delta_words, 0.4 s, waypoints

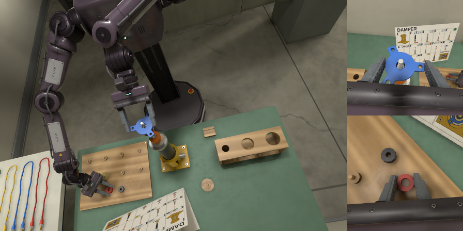R -561 1015 67, 52 82 -25, -44 0 -90, 32. L -227 561 230, 12 64 -76, -99 0 -16, 75. Base. Camera 1745, -19 89 40, 98 21 0

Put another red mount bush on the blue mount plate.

R right 0 tipaway 0 close 32 L left 1 down 4 close 10 B500500500
